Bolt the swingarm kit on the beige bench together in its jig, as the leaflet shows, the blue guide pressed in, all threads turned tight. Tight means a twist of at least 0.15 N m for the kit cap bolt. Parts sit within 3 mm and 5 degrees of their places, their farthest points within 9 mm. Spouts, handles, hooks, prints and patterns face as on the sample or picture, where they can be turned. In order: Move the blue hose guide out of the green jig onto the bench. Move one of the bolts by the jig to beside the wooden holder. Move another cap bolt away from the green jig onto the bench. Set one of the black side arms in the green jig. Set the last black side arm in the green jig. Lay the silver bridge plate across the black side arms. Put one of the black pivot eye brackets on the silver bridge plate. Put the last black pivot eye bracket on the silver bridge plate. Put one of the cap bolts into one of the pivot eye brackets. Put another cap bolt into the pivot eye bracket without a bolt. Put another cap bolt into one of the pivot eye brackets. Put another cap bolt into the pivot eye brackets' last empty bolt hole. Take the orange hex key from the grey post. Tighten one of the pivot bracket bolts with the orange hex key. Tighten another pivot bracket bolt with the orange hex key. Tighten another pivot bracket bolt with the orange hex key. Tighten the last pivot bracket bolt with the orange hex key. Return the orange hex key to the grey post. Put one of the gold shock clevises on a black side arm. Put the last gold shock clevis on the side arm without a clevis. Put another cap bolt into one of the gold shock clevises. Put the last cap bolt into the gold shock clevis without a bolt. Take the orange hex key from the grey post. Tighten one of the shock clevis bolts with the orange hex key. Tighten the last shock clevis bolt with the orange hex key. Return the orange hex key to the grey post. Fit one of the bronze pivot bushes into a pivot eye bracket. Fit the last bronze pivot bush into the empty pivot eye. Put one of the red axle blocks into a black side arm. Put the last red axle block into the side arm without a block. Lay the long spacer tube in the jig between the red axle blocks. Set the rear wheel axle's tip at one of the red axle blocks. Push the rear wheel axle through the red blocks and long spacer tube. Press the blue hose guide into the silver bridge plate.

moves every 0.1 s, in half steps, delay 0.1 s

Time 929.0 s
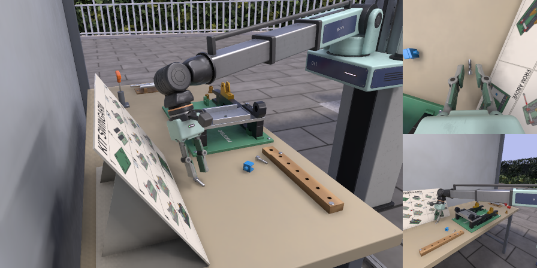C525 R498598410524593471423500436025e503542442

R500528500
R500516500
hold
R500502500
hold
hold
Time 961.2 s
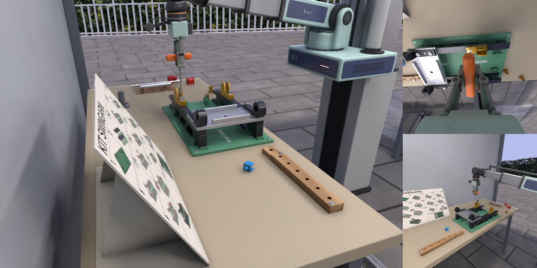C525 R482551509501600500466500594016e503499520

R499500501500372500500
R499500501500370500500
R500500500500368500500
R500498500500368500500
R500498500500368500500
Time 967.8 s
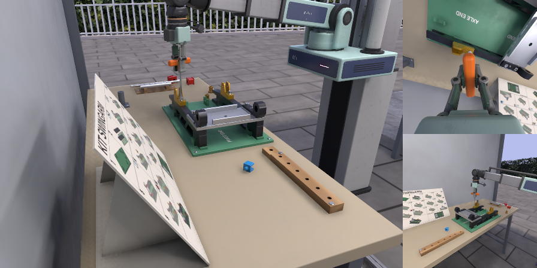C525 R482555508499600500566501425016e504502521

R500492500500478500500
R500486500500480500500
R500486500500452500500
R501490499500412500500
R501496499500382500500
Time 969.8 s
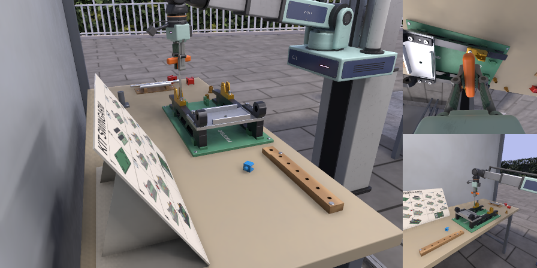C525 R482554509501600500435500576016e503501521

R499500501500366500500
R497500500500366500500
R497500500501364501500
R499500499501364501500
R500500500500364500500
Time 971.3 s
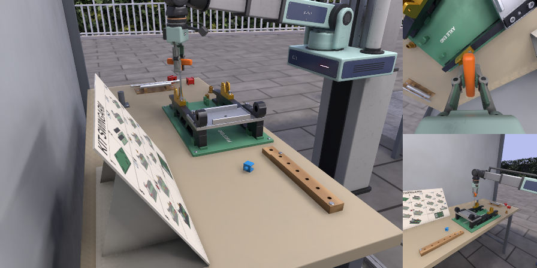C525 R482555509499600501463500407016e503502520

R500500500500632500500
R503500500500634500500
R503500500499634501500
R503500500499634501500
R501500499499634499500
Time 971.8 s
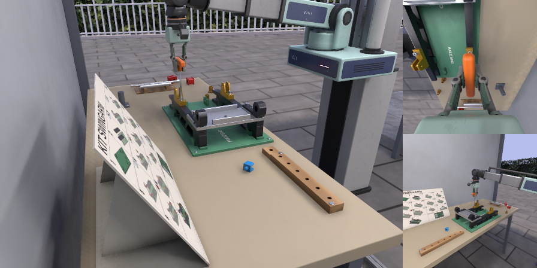C525 R482555509500600501403500477016e503502520

R501500499499634499500
R501500499499634499500
R501500499499634499500
R501500499499636499500
R500500497499636499500
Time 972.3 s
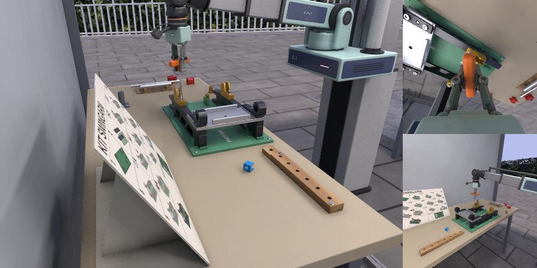C525 R482555509500600501428500569016e503502520

R500500497499636499500
R500500497499634499500
R500500497497634500500
R501500499499634501500
R501500499499634501500
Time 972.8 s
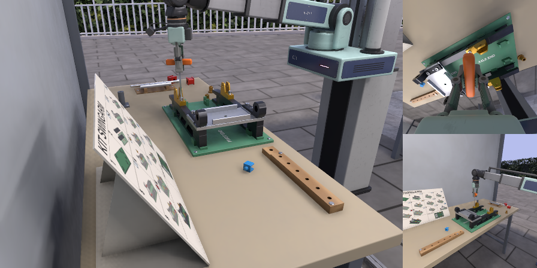C525 R482555509501600500520500598016e503502521

R499500499499634499500
R499500499499634499500
R499500499499636499500
R499500499499636501500
R500500500499634501500
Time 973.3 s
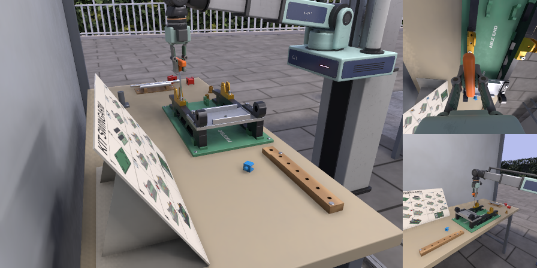C525 R482555508500600499594500535016e503502521

R500500500499634501500
R500500500499634499500
R499500501499628499500
R500500500499590499500
R500500500500548500500
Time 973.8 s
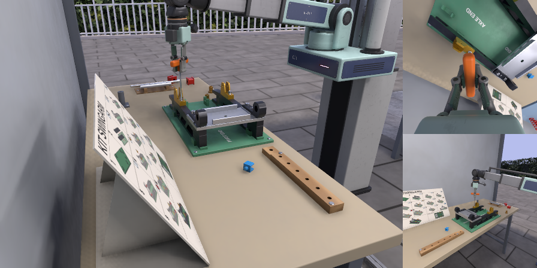C525 R482556508499600499580500440016e504502521

hold
hold
hold
R500500500499488499500
R500498500500478500500
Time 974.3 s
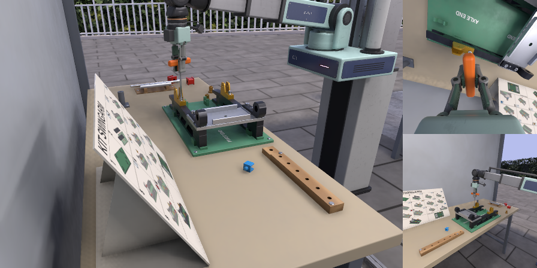C525 R482556508499600500566500425016e504502521

R500492500500480500500
R500486500500482500500
R500486500500452500500
R501492499500412500500
R501498499500380500500
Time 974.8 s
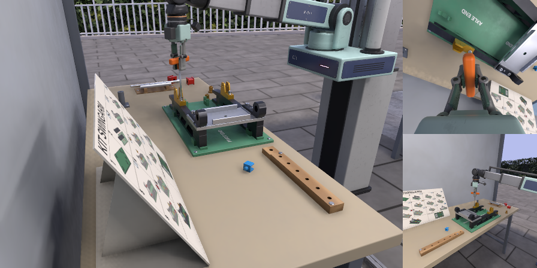C525 R482554508499600499582500443016e504501521

R501500499500370500500
R500500500500366500500
R501500501500366500500
R501500501500366500500
R501500501500366500500
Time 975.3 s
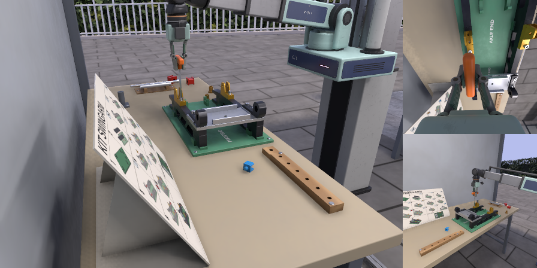C525 R482554508500600499593501535016e503501521

R501500501500366500500
R500502500500366500500
R500502500500366500500
R500500500500364500500
R500500503500364500500
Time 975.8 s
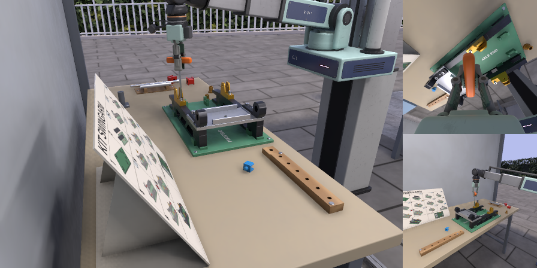C525 R482554508501600499520501598016e503501521

R500500503500366500500
R499500501501366501500
R500500500501366501500
R500500500500366500500
R500500500500366500500
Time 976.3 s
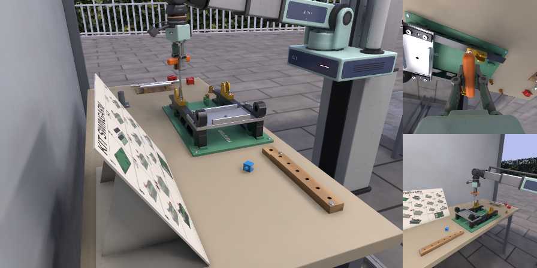C525 R482554509501600501428500569016e503501521

R499502501500366500500
R497500500500364500500
R500500500500364500500
R499500499500366500500
R500500500500366500500
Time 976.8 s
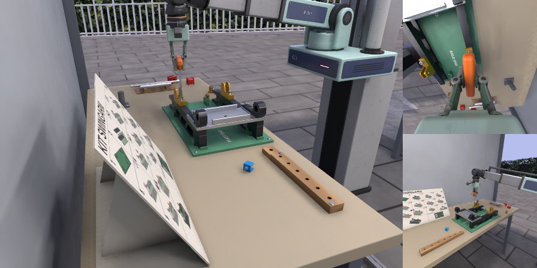C525 R482554509500600501403500476016e503501520

R499500499500366500500
R499500499500364500500
R500502500500372500500
R500502500500410500500
R500504500
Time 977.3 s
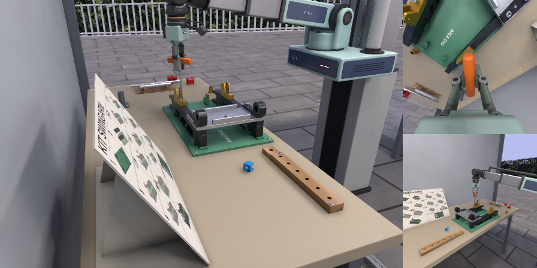C525 R482554509499600501466500406016e503501520

R500506500500496500500
R500506500500524500500
R500506500500564500500
R501502501500600500500
R501502501500624500500
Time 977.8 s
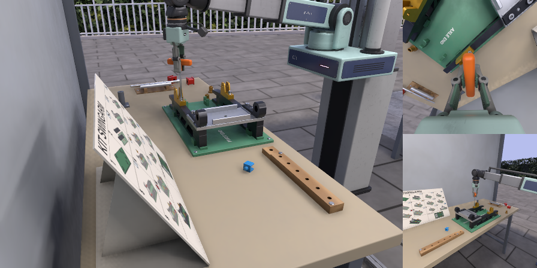C525 R482556509499600501456500410016e503502520

R501502501500632500500
R500502500500634500500
R501500499500634500500
R501500499500634500500
R501500499500634500500
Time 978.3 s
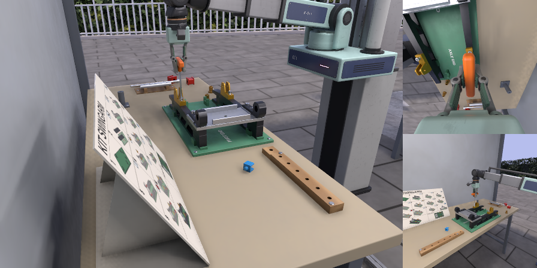C525 R482556509500600501401500487016e503502520

R501500499497634500500
R501500499497634500500
R501500499497634500500
R501500499499634499500
R500500497499636499500
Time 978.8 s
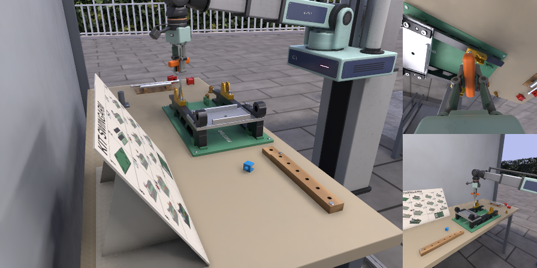C525 R482556509500600501435500576016e503502520

R500500497499636499500
R500500497499636499500
R501500499499634501500
R501500499499634501500
R499500499499634501500
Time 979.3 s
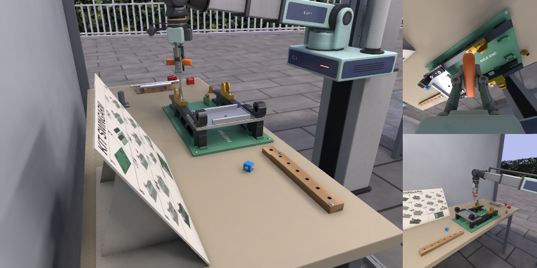C525 R482556508501600500530500595016e503502521

R499500499499634499500
R499500499499634499500
R499500499497634500500
R500500500499636501500
R500500500499636501500
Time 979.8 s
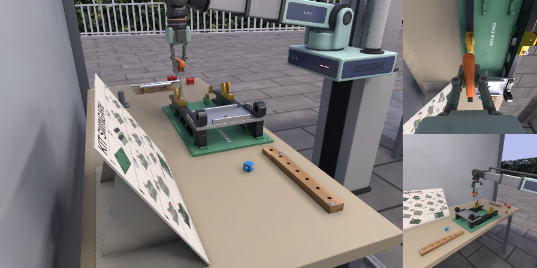C525 R482556508500600499597500526016e503502521

R499500499500634500500
R499500499499634499500
R497500500499626499500
R500500500499590501500
R500500500499548501500
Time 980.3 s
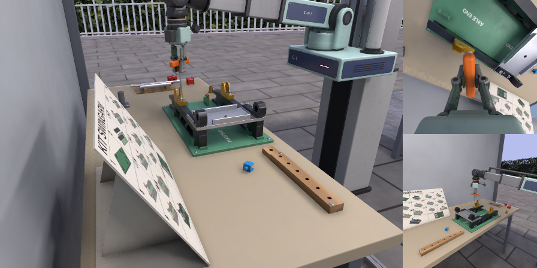C525 R482556508500600500575500434016e503503521

hold
hold
hold
R500500500500488500500
R500498500500478500500
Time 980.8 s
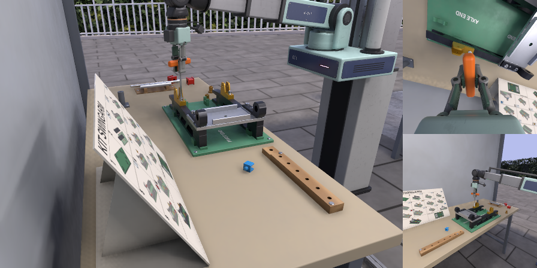C525 R482556508499600500566500425016e504503521

R500492500500480500500
R500486500500482500500
R500486500500452500500
R501492499500412500500
R501498499500380500500
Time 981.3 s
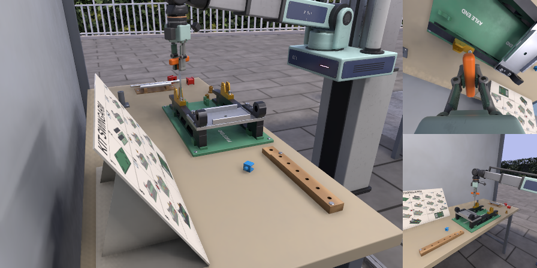C525 R482554508499600500582501443016e504501521

R503500500500370500500
R501500501500366500500
R501500501500366500500
R500500500500366500500
R500500500500366500500
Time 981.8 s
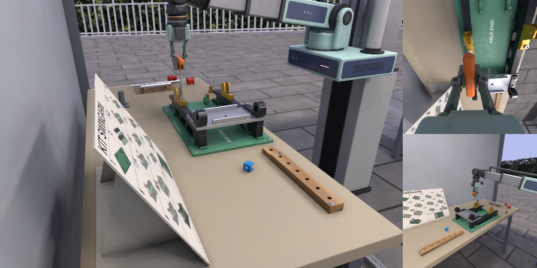C525 R482554508500600499593501536016e504501521

R501500501500366500500
R501500501500366500500
R501502501500366500500
R500502500500366500500
R499500501501364501500
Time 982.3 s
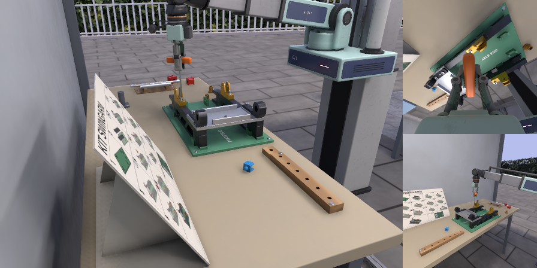C525 R482554508501600499520501598016e503501521

R499500501501364501500
R499500501501366501500
R500500500500366500500
R500500500500366500500
R500500500500364500500
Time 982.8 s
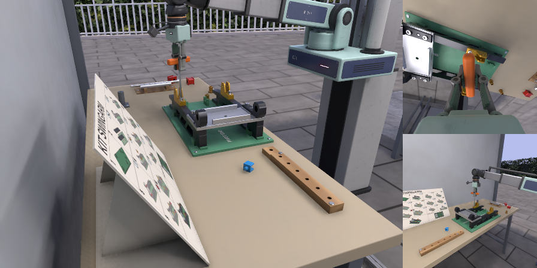C525 R482554509501600500428500569016e503501521

R499500501500366500500
R499500501500366500500
R499500501500366500500
R500500500500366500500
R499502499501364501500
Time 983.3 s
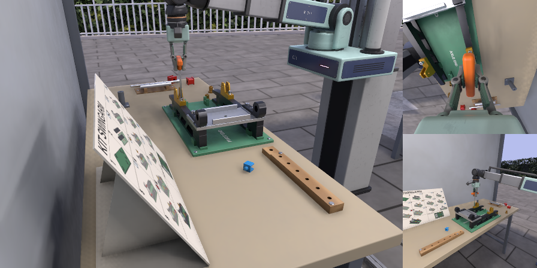C525 R482554509500600501403500476016e503501521

R499502499501364501500
R499500499500366500500
R500500500500374500500
R500502500500410500500
R500504500500454500500
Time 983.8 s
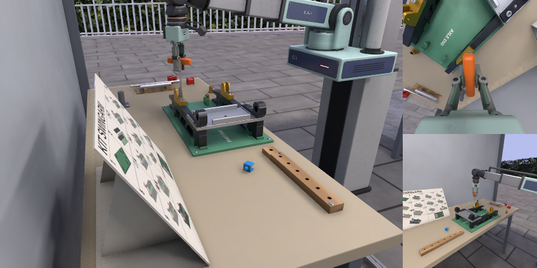C525 R481555509499600500466500406016e503501520

R500506500500496500500
R500506500500524500500
R500504500500564500500
R501502501500598500500
R501500501500624500500
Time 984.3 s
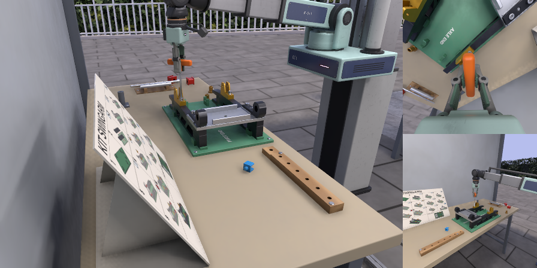C525 R482556509499600501456500410016e503503520

R501500501500632500500
R501500499500634500500
R501500499500634500500
R501500499500634500500
R501500499499634499500
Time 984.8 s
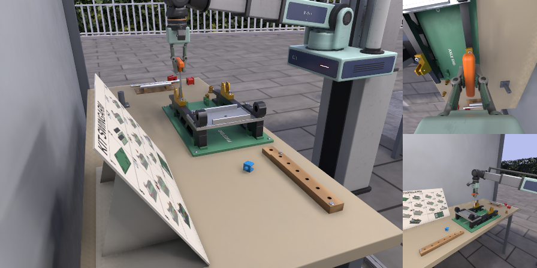C525 R482556509500600501401500486016e503503520

R500500500499634499500
R501500499497634500500
R501500499500634500500
R501500499500636500500
R501500499499636499500
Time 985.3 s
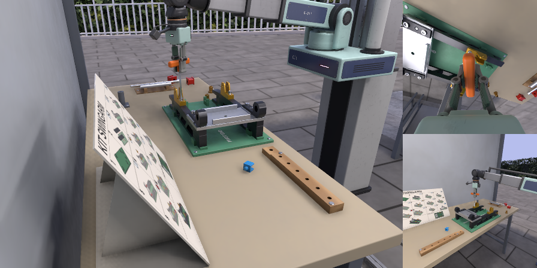C525 R482556509501600501435500576016e503503520

R501500499497636500500
R501500499499634501500
R500500497500634500500
R499500499499634499500
R499500499499634499500
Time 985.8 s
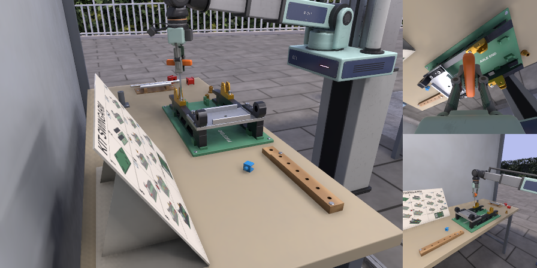C525 R482556508500600500530500595016e504503521

R499500499497634500500
R499500499500634500500
R499500499500636500500
R499500499500636500500
R500500500499634501500
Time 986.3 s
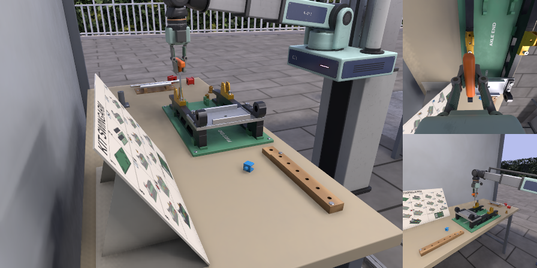C525 R482556508500600500597500525016e503503521

R500500500499634501500
R500500500499634501500
R500500500500628500500
R500500500500590500500
hold
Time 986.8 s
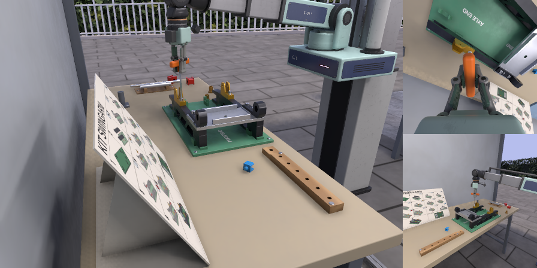C525 R482556508499600500575501434016e504503521

R500500500
R500500500499504499500
hold
hold
R500500500500488500500
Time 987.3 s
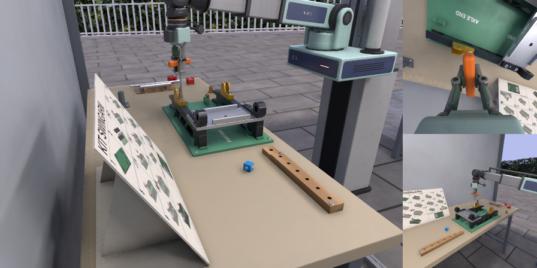C525 R482556508499600500566500425016e504503521

R500498500500478500500
R500492500500480500500
R500486500500482500500
R501486499500452500500
R501492499500412500500
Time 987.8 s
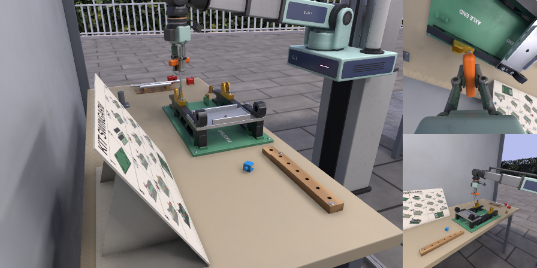C525 R482555508499600500575500434016e504502521

R501498499500380500500
R500500500500370500500
R501500501500366500500
R501500501500366500500
R501500501500366500500
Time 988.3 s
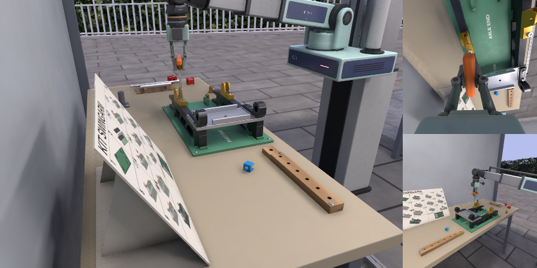C525 R482554508500600499599500516016e504501521

R500500500500366500500
R500500500500366500500
R501500501500366500500
R501500501500366500500
R501502501500366500500
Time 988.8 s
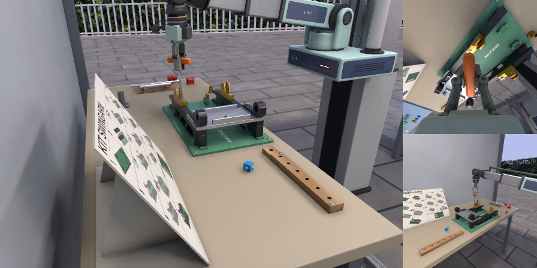C525 R482554508501600499539501592016e503501521

R499502501500366500500
R499500501500364500500
R499500501501364501500
R500500500501366501500
R500500500500366500500
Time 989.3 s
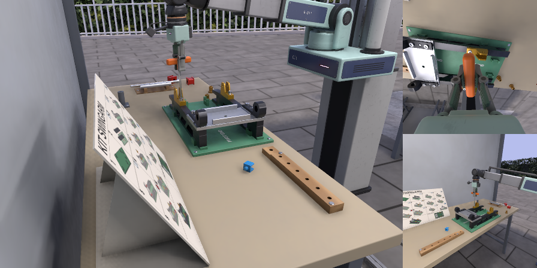C525 R482554509501600500452501588016e503501521

R500500500500366500500
R499500501500366500500
R499500501500366500500
R499500499500366500500
R499500499500364500500
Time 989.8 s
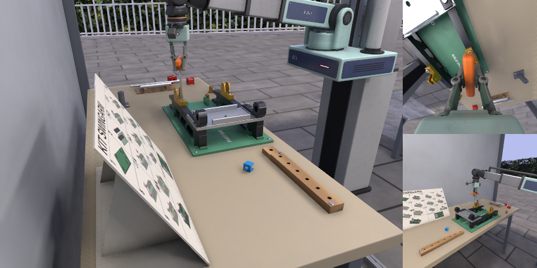C525 R482555509500600501400500496016e503501520

R499500499500364500500
R500502500500364500500
R500502500500366500500
R500502500500374500500
R500502500500410500500
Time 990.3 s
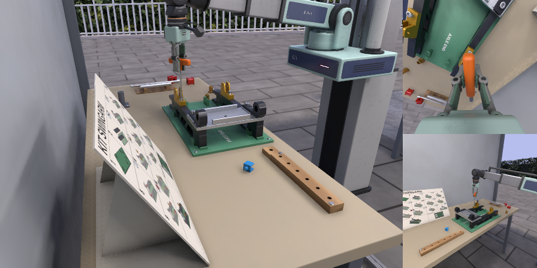C525 R482555509499600501450500413016e503502520

R500502500
R500504500500496500500
R500506500500524500500
R500506500500562500500
R500502500500594500500
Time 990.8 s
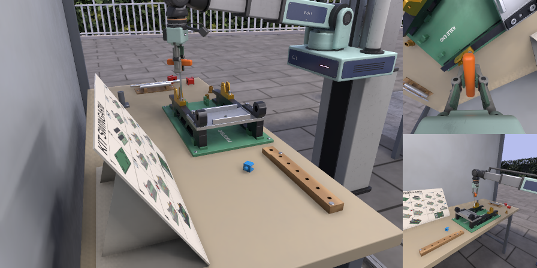C525 R482556509499600501469500405016e504502520

R500500500500616500500
R500500500500624500500
R501500501500626500500
R503500500500628500500
R503500500500628500500
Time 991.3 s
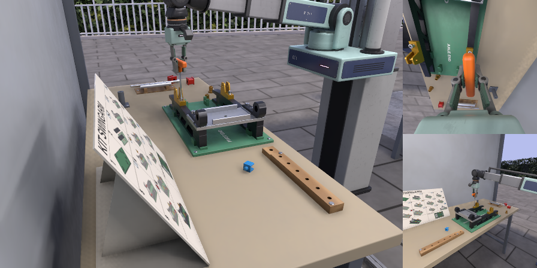C525 R482556509500600501407500462016e503503520

R501500499500628500500
R501500499499626499500
R501500499499626499500
R501500499499626499500
R501500499499628499500
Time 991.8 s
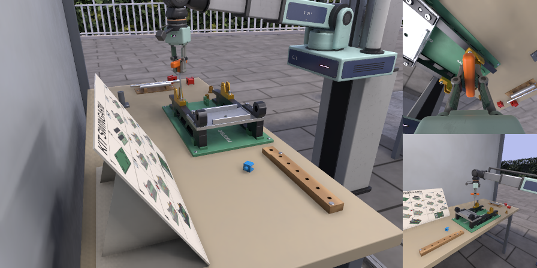C525 R482556509501600501415500553016e503503520

R501500499499628499500
R501500499497628500500
R501500499500628500500
R500500497500628500500
R500500497499626499500
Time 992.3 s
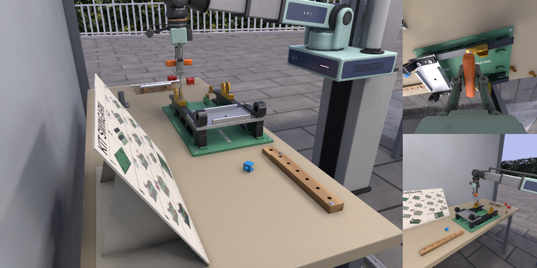C525 R482556509501600500495500600016e503503521

R499500499497626500500
R500500500497626500500
R499500499500628500500
R499500499500628500500
R499500499500628500500
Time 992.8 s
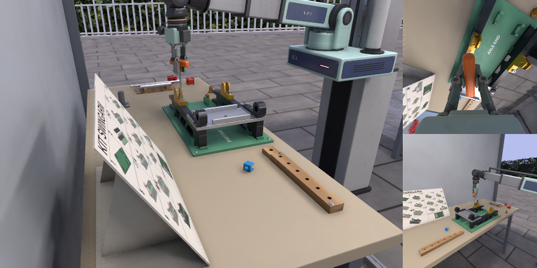C525 R482556508500600499572500570016e503503521

R500500500499626501500
R500500500499626501500
R500500500499626501500
R499500499500620500500
R499500499499586499500
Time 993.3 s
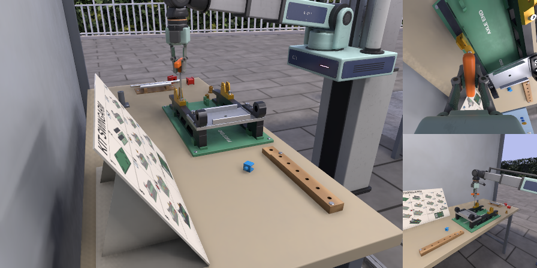C525 R482556508499600499596501473016e504503521

hold
R500500500
R500500500499504501500
hold
hold
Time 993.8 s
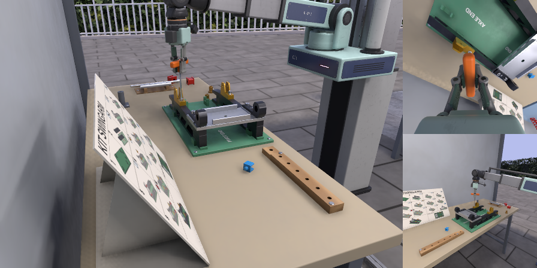C525 R482556508499600499585500447016e503503521

R500500500500532500500
R500500500500558500500
R500500500500556500500
R500500500499532501500
hold
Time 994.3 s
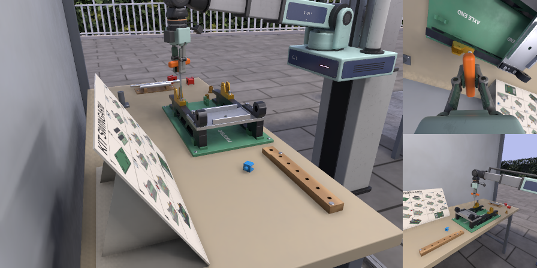C525 R482556508499600500569500427016e504503521

hold
hold
R499500499500492500500
R500498500500482500500
R500492500500482500500
R500486500499482501500
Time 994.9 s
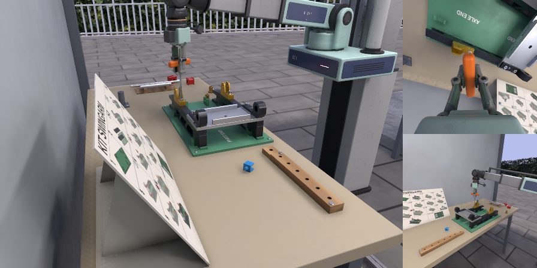C525 R482556508499600500570500429016e503503521

R500486500499458501500
R501492499500424500500
R501498499500396500500
R501500499501386499500
R501500501500384500500
